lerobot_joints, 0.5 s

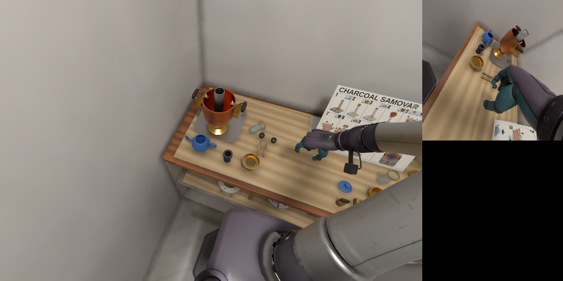R joints 36 29 16 115 39 46 -132, 431 -37 218, 7 -5 -100, 20 98 -3, 29, tips 15 16 125, 15 77 126, 6 44 74, -10 40 66, -22 39 60. Torso joints 748. Base. Camera 5 177 858, 48 18 -86, 35 -94 0
{"j1.pos": 36.0, "j2.pos": 29.3, "j3.pos": 16.5, "j4.pos": 115.1, "j5.pos": 39.4, "j6.pos": 46.2, "j7.pos": -131.8, "grip.pos": 30, "thumb_x.pos": 14.9, "thumb_y.pos": 16.1, "thumb_z.pos": 124.6, "index_x.pos": 15.3, "index_y.pos": 76.6, "index_z.pos": 125.6, "middle_x.pos": 6.5, "middle_y.pos": 44.0, "middle_z.pos": 74.0, "ring_x.pos": -9.9, "ring_y.pos": 40.5, "ring_z.pos": 66.2, "little_x.pos": -21.7, "little_y.pos": 38.9, "little_z.pos": 60.0, "t1.pos": 747.8, "forward.pos": 0.0, "left.pos": 0.0, "turn_left.pos": 0.0}

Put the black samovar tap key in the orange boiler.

{"j1.pos": 51.6, "j2.pos": 42.8, "j3.pos": 10.0, "j4.pos": 107.4, "j5.pos": 38.0, "j6.pos": 49.9, "j7.pos": -149.9, "grip.pos": 30, "thumb_x.pos": 14.7, "thumb_y.pos": 15.9, "thumb_z.pos": 124.3, "index_x.pos": 15.3, "index_y.pos": 76.8, "index_z.pos": 125.6, "middle_x.pos": 6.5, "middle_y.pos": 43.5, "middle_z.pos": 73.9, "ring_x.pos": -9.9, "ring_y.pos": 40.6, "ring_z.pos": 66.2, "little_x.pos": -21.5, "little_y.pos": 38.9, "little_z.pos": 60.1, "t1.pos": 748.1, "forward.pos": 0.1, "left.pos": -0.2, "turn_left.pos": 0.0}
